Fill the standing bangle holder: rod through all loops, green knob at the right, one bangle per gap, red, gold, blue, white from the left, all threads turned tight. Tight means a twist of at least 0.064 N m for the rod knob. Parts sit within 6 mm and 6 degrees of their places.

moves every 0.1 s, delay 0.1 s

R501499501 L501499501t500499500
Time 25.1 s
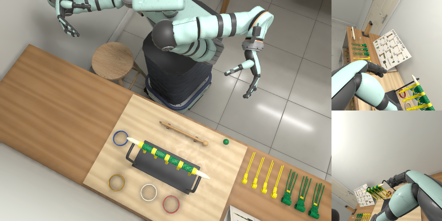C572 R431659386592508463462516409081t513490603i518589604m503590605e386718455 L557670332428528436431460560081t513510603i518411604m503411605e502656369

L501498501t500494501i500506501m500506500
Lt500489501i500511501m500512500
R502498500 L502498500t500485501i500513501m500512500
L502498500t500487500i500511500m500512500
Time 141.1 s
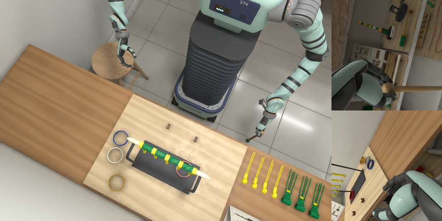C572 R461739392569495428446563444040t513513605i518566605m504566605e449675490 L631816325527590466571505570016t510475603i517447605m504445605e675736401

R505494487494496501500 L483464497500519501500
R502496494497499501500 L481464500500519501500
R501497499 L479465502500519501500
R501498501500500500500 L477465504500519501500
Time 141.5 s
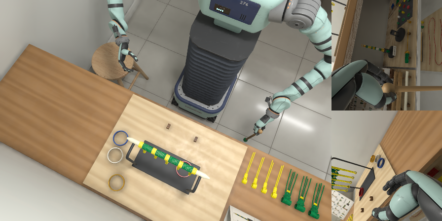C572 R463738387573490432448557436040t513513605i518566605m504566605e448682487 L623801324516590459588506547016t510475603i517447605m504445605e685722389

L476466505500519501500
L475466505500519500500
L475466506500519501500
L476465506501518501500
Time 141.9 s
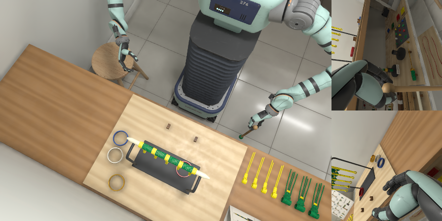C572 R463738387573490432448557436040t513513605i518566605m504566605e448682487 L612786326504590456598505521016t510475603i517447605m504445605e688708375

L476465505501519501500
L475466505500519501500
L475466505500519501500
L475466506500519500500
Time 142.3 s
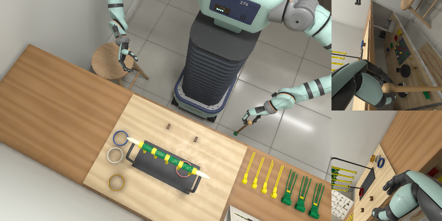C572 R463737387573490432448557436040t513513605i518566605m504566605e448682487 L602774329493590457600506497016t510475603i517447605m504445605e685693362

L474468506500518500500
L471473507501516501500
L468478509501515501500
L465484512500513500500
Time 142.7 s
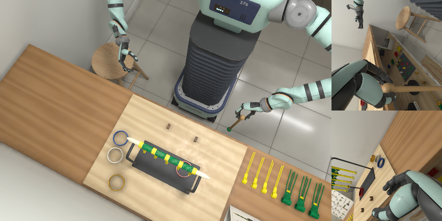C572 R463738387573490432448557436040t513513605i518566605m504566605e448682487 L588760332481590461595506468016t510475603i517447605m504445605e677679350

L463489513500511500500
L462493515500510500500e467502478
L461495516500508501500e467506480
L461493517e471513485
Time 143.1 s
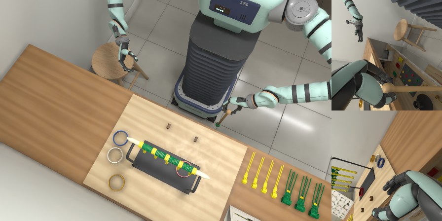C572 R463738387573490432448557436040t513513605i518566605m504566605e448682487 L573757337476590464589505454016t510475603i517447605m504445605e664677340

L463489517500500500500e475518489
L467484518500496500500e479520492
L469479518500491501500e479520494
L471475517500487501500
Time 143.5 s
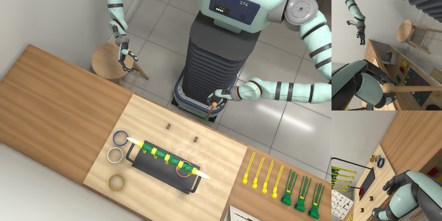C572 R463738387573490432448557436040t513513605i518566605m504566605e448682487 L557753344476590464588505453016t510475603i517447605m504445605e652683335

L472472518500485501500
L472472519500484501500
L472472518499483500500
L472471518499483500500
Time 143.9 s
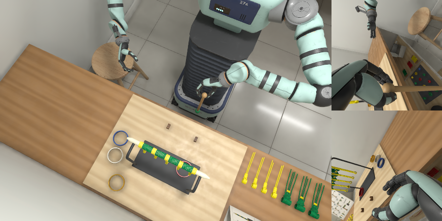C572 R463738387573490432448557436040t513513605i518566605m504566605e448682487 L542741353485590460597506477016t510475603i517447605m504445605e639690332

L472471518500483500500
L473471518500483500500
L473471518499484500500e441483505
L473471518499484501500e442477509
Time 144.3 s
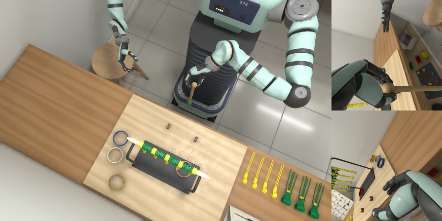C572 R463738387573490432448557436040t513513605i518566605m504566605e448682487 L530728360496590457600505502016t510475603i517447605m504445605e615689331

L473471518500483501500
L473471518500483500500e447464519
L473471517499483500500e452458523
L473471517500484500500
